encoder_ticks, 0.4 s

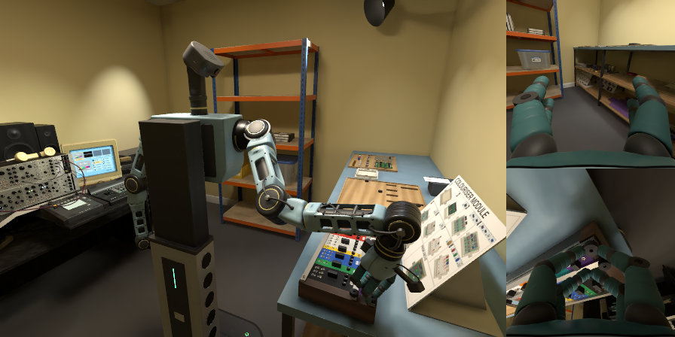R joints -49 23 105 70 50 -115 121, -141 -619 930, 15 21 -97, -81 58 0, 15, tips 18 -15 130, 19 16 131, -19 7 127, -19 -7 127. L joints -9 34 -80 37 48 96 89, 204 261 733, 83 -54 10, -55 -83 4, 112, tips 19 66 131, 19 -66 131, -19 -66 131, -19 66 131. Torso joints 767. Base. Camera -731 -601 1401, 86 42 -28, 44 -90 -2
1496,2309,3237,2848,2618,740,3423,15,18,-15,130,19,16,131,-19,7,127,-19,-7,127,1949,2437,1142,2473,2593,3142,3057,112,19,66,131,19,-66,131,-19,-66,131,-19,66,131,767,0,0,2048

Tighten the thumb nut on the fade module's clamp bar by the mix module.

1588,2280,3339,2908,2572,760,3903,0,18,-8,127,18,2,125,-19,5,126,-19,-4,126,1948,2443,1143,2484,2593,3139,3053,112,19,66,131,19,-66,131,-19,-66,131,-19,66,131,766,0,0,2048
